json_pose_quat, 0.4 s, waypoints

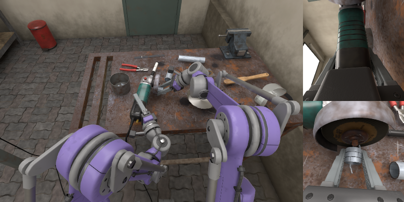R 579 -84 15, 23 66 -72, 94 -34 -2, 35. L 473 36 75, 93 38 0, -2 3 -100, 59. Camera 33 -5 665, 59 -4 -80, -7 -100 0
{"right": {"position": [0.579, -0.084, 0.015], "rotation": [0.221, -0.763, -0.528, -0.301], "gripper": 0.035}, "left": {"position": [0.473, 0.036, 0.075], "rotation": [0.594, -0.580, 0.405, -0.383], "gripper": 0.059}}

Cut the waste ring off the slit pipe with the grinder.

{"right": {"position": [0.580, -0.083, 0.013], "rotation": [0.221, -0.762, -0.529, -0.302], "gripper": 0.000}, "left": {"position": [0.474, 0.039, 0.097], "rotation": [0.592, -0.579, 0.396, -0.396], "gripper": 0.050}}
